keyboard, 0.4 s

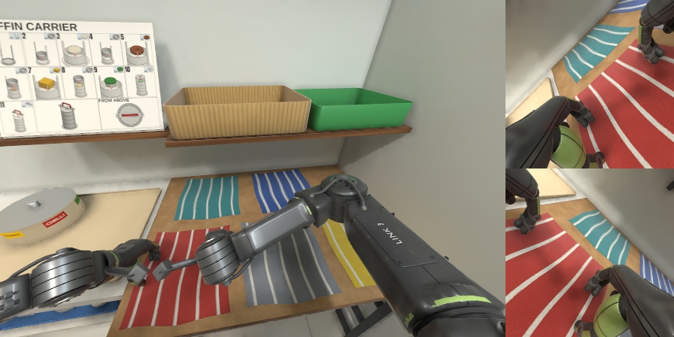R -102 497 255, 1 100 0, -26 0 97, 48, tips 15 15 124, 24 78 125, 6 78 125, -9 40 66, -22 39 60. L -292 499 229, -1 100 -1, 0 -1 -100, 48, tips 15 -15 124, 24 -79 125, 6 -79 125, -10 -41 65, -21 -39 59. Base. Head -9 34. Camera 1296, 0 57 82, 100 0 0

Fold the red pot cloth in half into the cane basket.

R> f4 L> f4
